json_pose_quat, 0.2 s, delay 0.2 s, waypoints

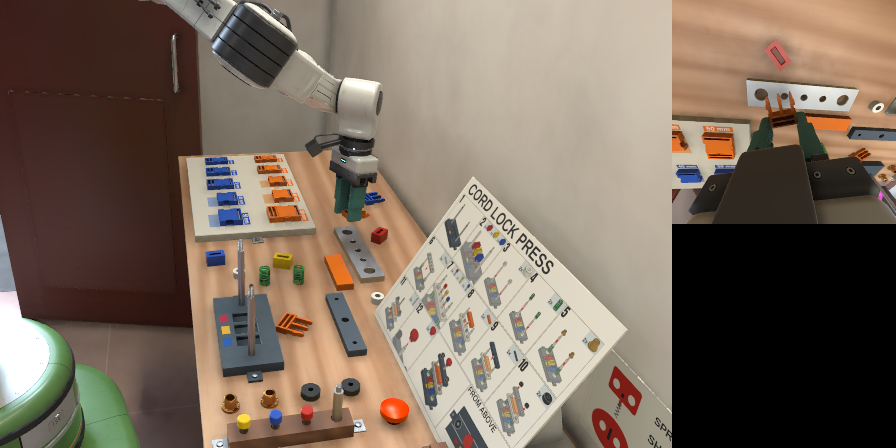R 659 -224 81, -10 -7 -99, 7 -100 6, 36. Base. Camera 54 -1234 681, 44 76 -47, 88 -47 6
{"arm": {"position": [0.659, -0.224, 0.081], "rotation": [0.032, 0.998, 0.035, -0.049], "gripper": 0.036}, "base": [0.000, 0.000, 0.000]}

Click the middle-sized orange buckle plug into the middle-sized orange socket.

{"arm": {"position": [0.631, -0.107, 0.081], "rotation": [0.030, 0.998, -0.021, -0.051], "gripper": 0.028}}
